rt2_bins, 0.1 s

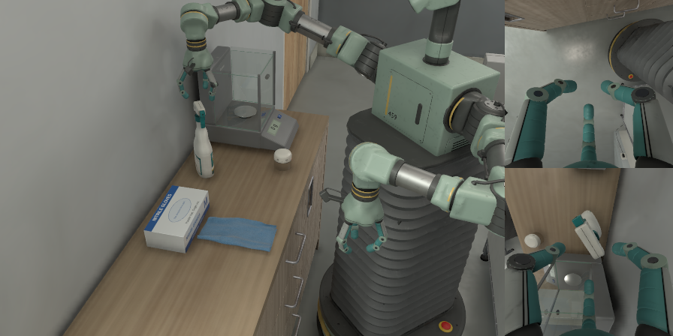R 517 -476 305, 0 0 -100, 34 -94 0, 80, tips 0 -48 147, 41 24 146, -41 24 146. L 430 231 200, 0 0 -100, -41 -91 0, 42, tips 0 29 146, 25 -15 146, -25 -15 146. Camera 1037 873 1047, -37 -72 -59, -88 47 -2

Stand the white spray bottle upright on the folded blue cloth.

0 128 128 128 128 128 128 112 128 128 128 128 128 128 128 128 128 128 128 128 128 128 128 178 128 128 128 128 128 128 128 128 128
